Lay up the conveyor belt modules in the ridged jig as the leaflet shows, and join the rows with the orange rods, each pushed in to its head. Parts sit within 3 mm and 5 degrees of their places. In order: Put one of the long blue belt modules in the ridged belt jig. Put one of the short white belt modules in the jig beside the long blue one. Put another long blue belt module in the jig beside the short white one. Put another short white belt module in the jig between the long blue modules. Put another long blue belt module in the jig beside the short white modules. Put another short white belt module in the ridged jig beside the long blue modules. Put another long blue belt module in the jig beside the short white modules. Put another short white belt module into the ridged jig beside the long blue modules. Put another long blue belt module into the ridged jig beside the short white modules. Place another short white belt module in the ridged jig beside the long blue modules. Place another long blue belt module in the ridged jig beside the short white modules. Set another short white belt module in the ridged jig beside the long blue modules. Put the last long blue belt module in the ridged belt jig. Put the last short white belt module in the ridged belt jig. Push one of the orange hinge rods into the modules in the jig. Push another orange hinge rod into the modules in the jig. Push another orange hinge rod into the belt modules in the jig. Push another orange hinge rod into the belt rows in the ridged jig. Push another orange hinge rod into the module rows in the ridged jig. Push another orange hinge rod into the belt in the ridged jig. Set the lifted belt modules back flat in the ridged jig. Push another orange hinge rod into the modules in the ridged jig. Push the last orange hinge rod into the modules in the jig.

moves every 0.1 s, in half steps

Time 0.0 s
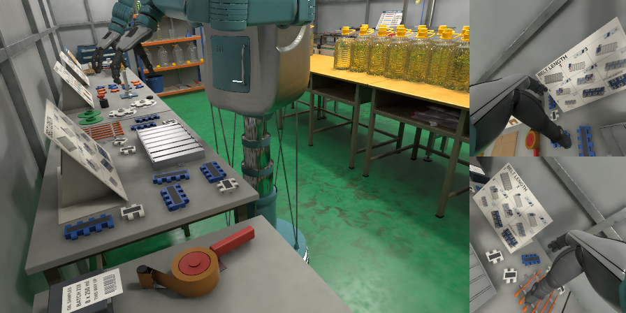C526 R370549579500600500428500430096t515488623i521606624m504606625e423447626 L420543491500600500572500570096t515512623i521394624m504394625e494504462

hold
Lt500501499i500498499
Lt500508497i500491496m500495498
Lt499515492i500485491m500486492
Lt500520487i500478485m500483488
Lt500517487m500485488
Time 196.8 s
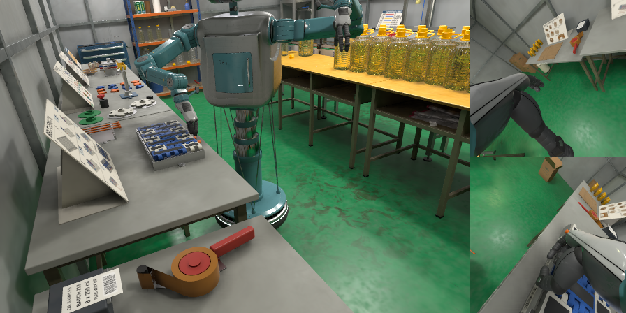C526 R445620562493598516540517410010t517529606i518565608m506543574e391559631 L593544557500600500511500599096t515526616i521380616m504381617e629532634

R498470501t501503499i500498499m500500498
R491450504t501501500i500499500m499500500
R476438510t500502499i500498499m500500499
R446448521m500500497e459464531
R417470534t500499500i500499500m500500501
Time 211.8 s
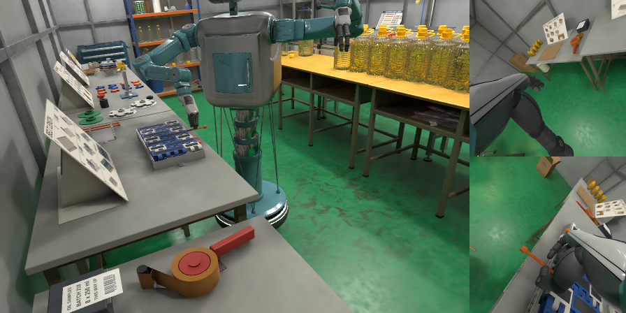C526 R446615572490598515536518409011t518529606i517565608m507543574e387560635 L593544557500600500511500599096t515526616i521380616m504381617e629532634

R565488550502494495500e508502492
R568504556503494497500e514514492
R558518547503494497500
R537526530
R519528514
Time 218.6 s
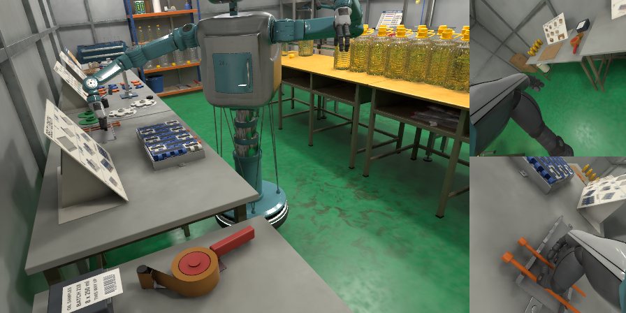C526 R329628619493598516541517410007t518531607i518563608m507544575e368552676 L593544557500600500511500599096t515526616i521380616m504381617e629532634

hold
Ri500495500
Ri500495500
Ri500495500
Rt500496500i501495500
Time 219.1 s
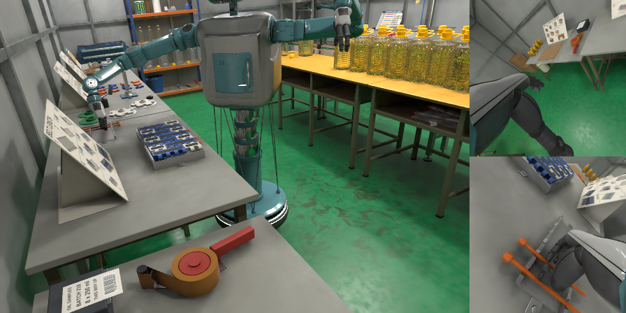C526 R329628619493598516541517410000t518536607i519555608m507544575e368552676 L593544557500600500511500599096t515526616i521380616m504381617e629532634

Rt500498499i500499499
Rt500501499i500499499m500500498
Rt500502499m500500497
Rt500502499i500499499
Rt500502499i500498499m500500497
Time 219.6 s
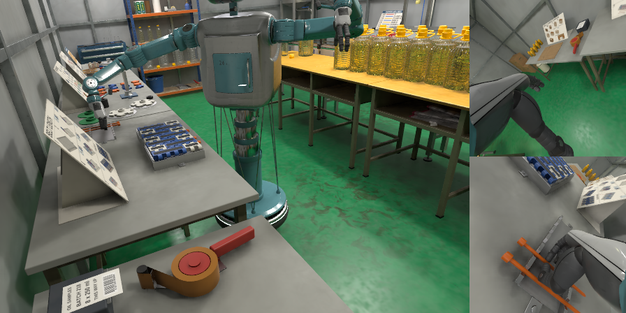C526 R329628619493598516541517410000t518535606i519554607m507544572e368552676 L593544557500600500511500599096t515526616i521380616m504381617e629532634

Rm500500497
Rm500500497
hold
Rm500500498
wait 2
R500486500
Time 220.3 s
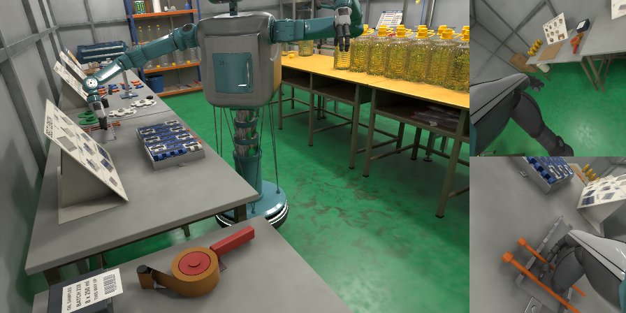C526 R329628619493598516541517410000t518536606i519554607m507544568e368552676 L593544557500600500511500599096t515526616i521380616m504381617e629532634

R502468499
R513446499
R528434494
R560442487498502501500
R592462482
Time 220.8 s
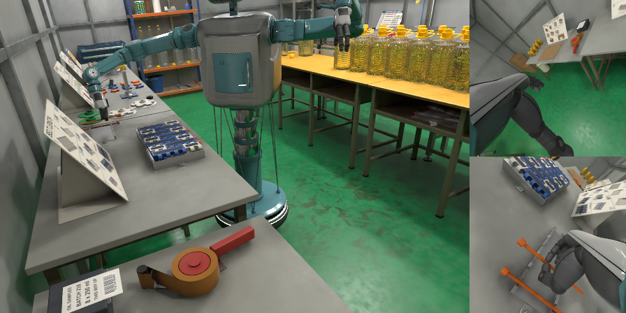C526 R335615617492598516540517410000t518536606i519554607m507544568e367544685 L593544557500600500511500599096t515526616i521380616m504381617e629532634

R609482479
R612494477500502500500
R613498479
R613498479e500490504
R612498477
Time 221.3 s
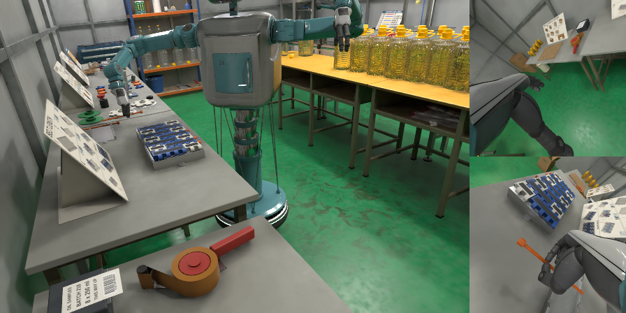C526 R365612611491598516539518410000t518536606i519554607m507544568e367540692 L593544557500600500511500599096t515526616i521380616m504381617e629532634

R611498475497502499500
R612500477
R612498477500502500500
R612498477
R612498477
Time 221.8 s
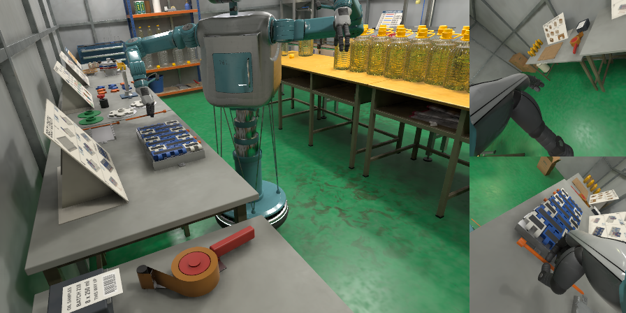C526 R395611605491598515538518409000t518536606i519554607m507544568e367544685 L593544557500600500511500599096t515526616i521380616m504381617e629532634

R610498478498500501500e503524442
R610498478498502501500
R610498478
R612498477
R612498477
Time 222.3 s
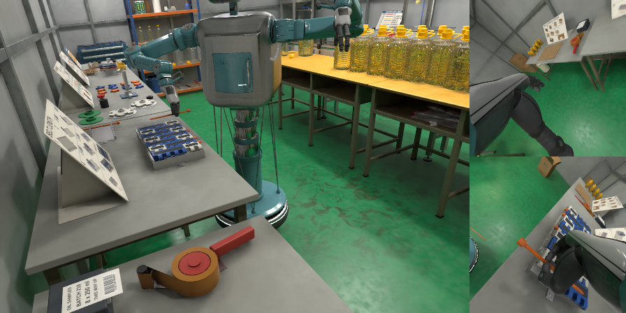C526 R425611599490598514537517409000t518536606i519554607m507544568e370553666 L593544557500600500511500599096t515526616i521380616m504381617e629532634

R610498478498502501500
R611498480499502503500e552536399
R609500479e561530399
R600506478
R586514482
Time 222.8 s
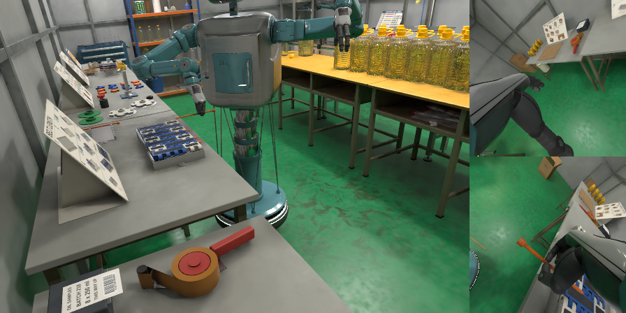C526 R454611593489598514535517408000t518536606i519554607m507544568e384562641 L593544557500600500511500599096t515526616i521380616m504381617e629532634

R561528491
R537538495
R516536497
R504526498
R500516500
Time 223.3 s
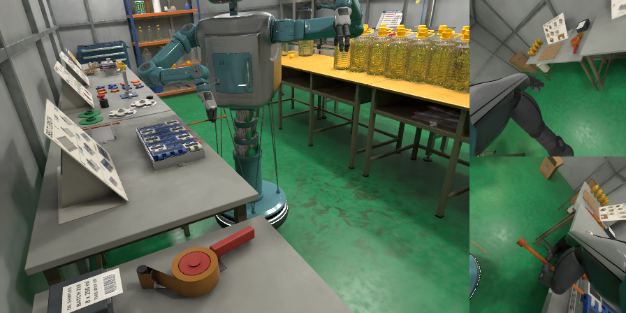C526 R463619591489598514535517408000t518536606i519554607m507544568e392569636 L593544557500600500511500599096t515526616i521380616m504381617e629532634

R500508500
hold
hold
hold
R497502499
R493502499
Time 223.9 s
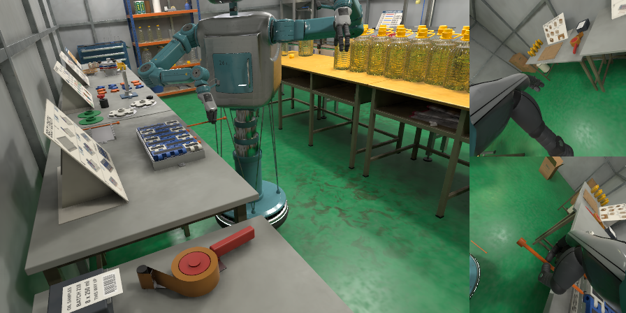C526 R463620591489598514536517408000t518536606i519554607m507544568e392569636 L593544557500600500511500599096t515526616i521380616m504381617e629532634

R491502500
R491502500
R493502499
R493502499
R490500498
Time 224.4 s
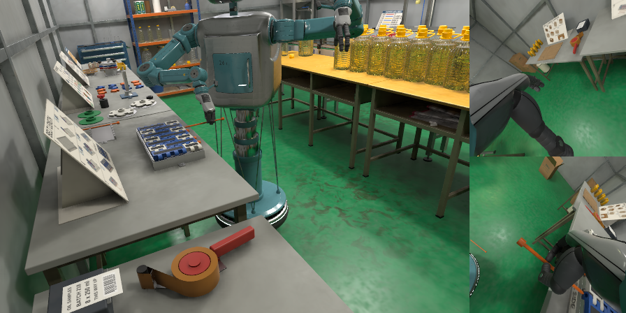C526 R460621591489598514536517408000t518536606i519554607m507544568e390569638 L593544557500600500511500599096t515526616i521380616m504381617e629532634

R489500496
R489500494
R489500494
R489500494
R489500496
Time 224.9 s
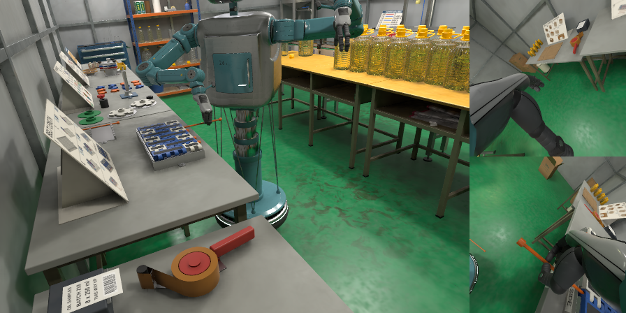C526 R457621589489598514536517408000t518536606i519554607m507544568e389568639 L593544557500600500511500599096t515526616i521380616m504381617e629532634

R489498496
R489498496
R492500497
hold
R499500498
hold
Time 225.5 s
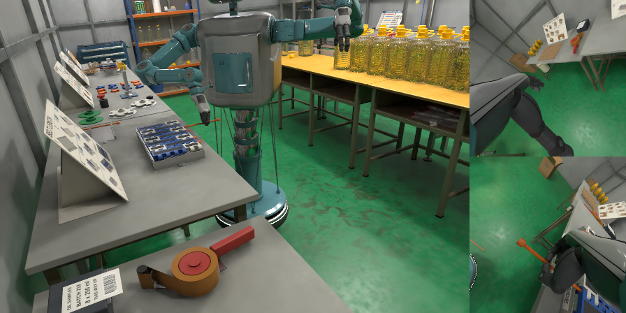C526 R455621589489598514536517408000t518536606i519554607m507544568e388567640 L593544557500600500511500599096t515526616i521380616m504381617e629532634

hold
R492500497
R483500492
R470500487
R462500482
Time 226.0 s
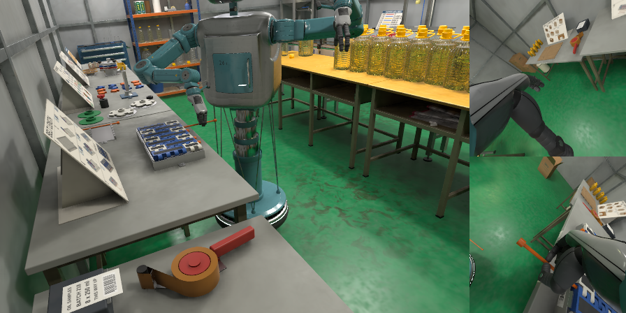C526 R451621586489598514536517408000t518536606i519554607m507544568e386566641 L593544557500600500511500599096t515526616i521380616m504381617e629532634

R454500481e481478512
R454500479
R454500479
R459500481
R468500486
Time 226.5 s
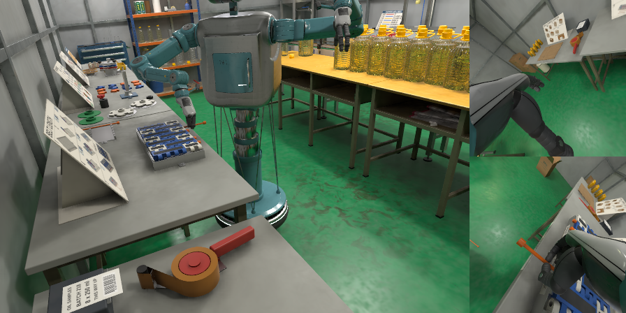C526 R439621581489598514536517408000t518536606i519554607m507544568e381562645 L593544557500600500511500599096t515526616i521380616m504381617e629532634

R478500490
hold
R497500499
hold
R500500500
Rt500501500
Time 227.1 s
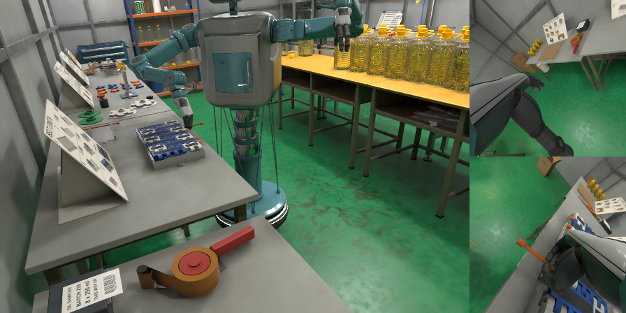C526 R437621580489598514536517408000t518536606i519554607m507544568e381561645 L593544557500600500511500599096t515526616i521380616m504381617e629532634

Ri500499500
Rt500499500i500501500
Rt500499500i500502500
Rt500498500i500502500
Rt500497500i499503500
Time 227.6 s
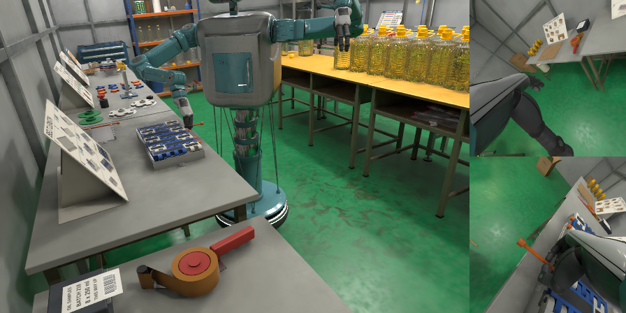C526 R437621580489598514536517408000t518534606i519555607m507544568e381561645 L593544557500600500511500599096t515526616i521380616m504381617e629532634

Rt500494500i499507500m500500501
Rt500494501i499509500m500500502
Rt500497500m500501503
Rm499499505
R500498500
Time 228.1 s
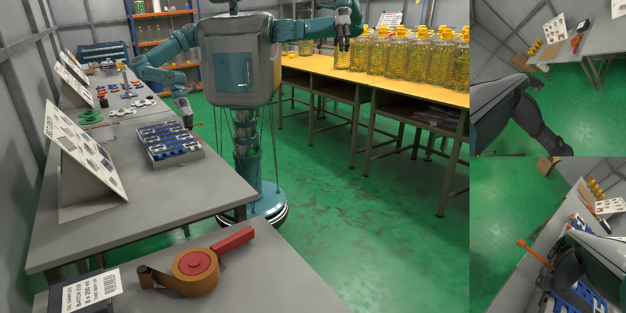C526 R437621580489598514536517408011t518529606i518565607m507544571e381561645 L593544557500600500511500599096t515526616i521380616m504381617e629532634

R500488500m500499503
R503478503
R517472514502498499500
R536474528501496497500m500500501
R557482545503494497500
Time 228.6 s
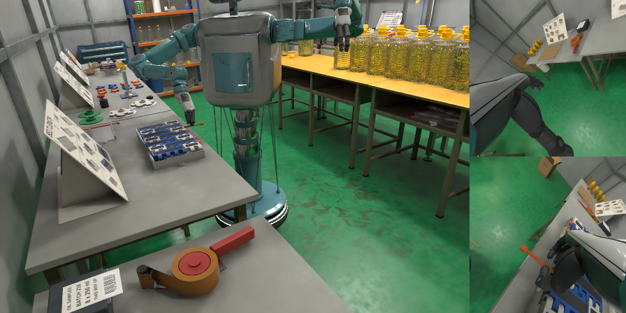C526 R441615583490598514537517409010t518529606i518565607m507543574e380560645 L593544557500600500511500599096t515526616i521380616m504381617e629532634

R570494557503494497500
R566510552503496497500
R550522539503498497500
R527528521e510516498
R508526508e503508501
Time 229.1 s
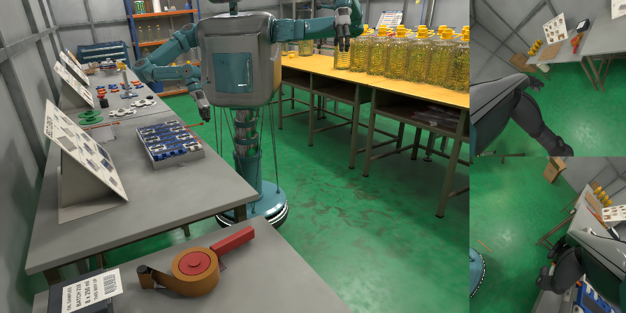C526 R455618594492598516540518410010t518529606i518565607m506543574e384565643 L593544557500600500511500599096t515526616i521380616m504381617e629532634

R492516497
R481506491
R473500488
R470500487
R469500485
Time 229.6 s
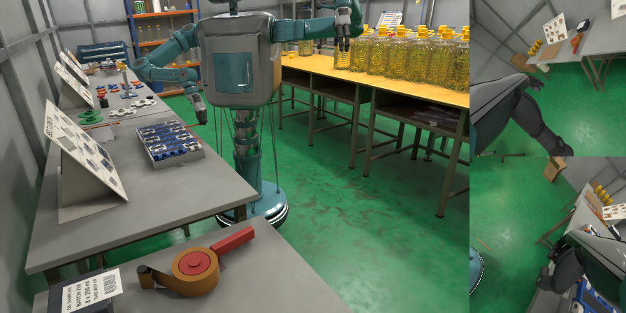C526 R450620592492598516540518410010t518529606i518565607m506543574e382564645 L593544557500600500511500599096t515526616i521380616m504381617e629532634

R469500485
R469500485
R469500485
R469500485
R468500486
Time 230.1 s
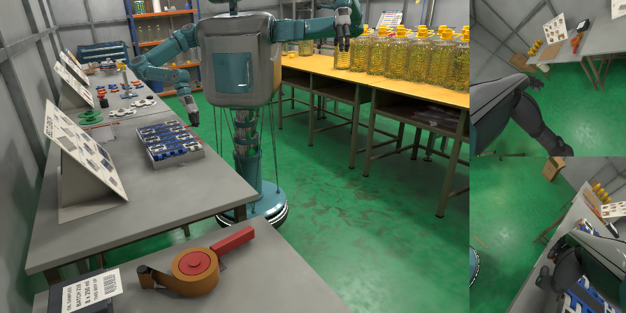C526 R443620589492598516540518410010t518529606i518565607m506543574e379561648 L593544557500600500511500599096t515526616i521380616m504381617e629532634

R470500487
R470500487
R473500488
R478500490
R486498493
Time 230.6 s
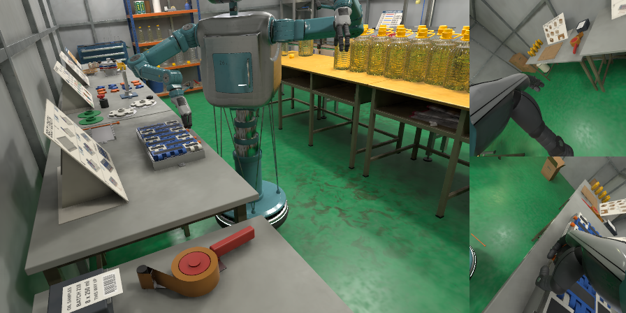C526 R435620585492598516540518410010t518529606i518565607m506543574e377559650 L593544557500600500511500599096t515526616i521380616m504381617e629532634

R492498497
hold
hold
hold
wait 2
R500486500
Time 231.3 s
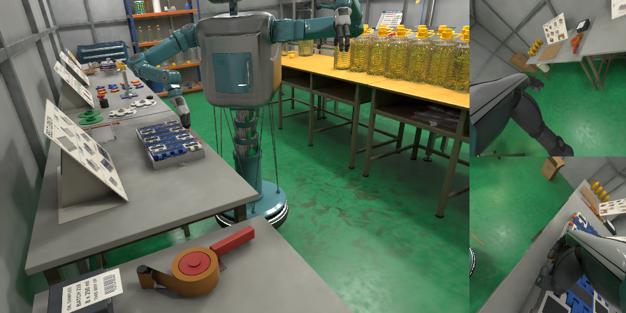C526 R434620585492598516540518410010t518529606i518565607m506543574e377559650 L593544557500600500511500599096t515526616i521380616m504381617e629532634

R500470504
R495448518
R490432533
R487424541e474456531
R487428545e474458535
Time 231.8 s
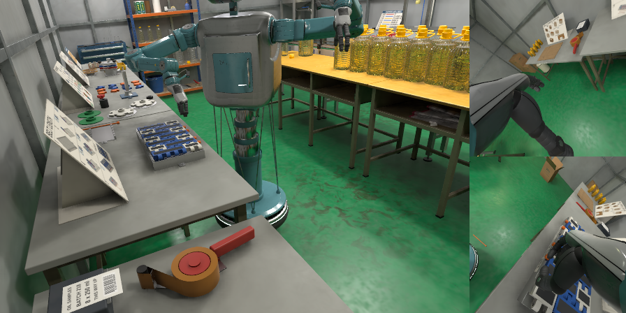C526 R432606591492598516540517410010t518529606i518565607m506543574e373552655 L593544557500600500511500599096t515526616i521380616m504381617e629532634

R487438541e479464533
R490452533e485472526
R493464523
R494476516
R498486510
